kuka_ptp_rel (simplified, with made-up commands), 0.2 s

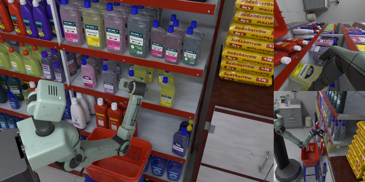R joints -22 46 109 51 -105 -86, 601 383 1209, 63 47 -62, -60 80 0, 110, tips 19 -9 149, 27 117 151, 5 122 150, -16 122 145. Torso joints 609. Base. Camera -6 -753 2247, 38 67 -64, 87 -50 0

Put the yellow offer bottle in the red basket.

PTP_REL {A1 -0.79, A2 2.01, A3 -5.50, A4 -1.31, A5 2.54, A6 -2.54}
GRIP(106.8)
SET_thumb({thumb_x -0.1, thumb_y 3.5, thumb_z 0.3})
SET_index({index_x -0.1, index_y -1.9, index_z 0.3})
SET_middle({middle_x 0.0, middle_y -3.0, middle_z 0.2})
SET_ring({ring_x 0.0, ring_y -2.9, ring_z 0.0})
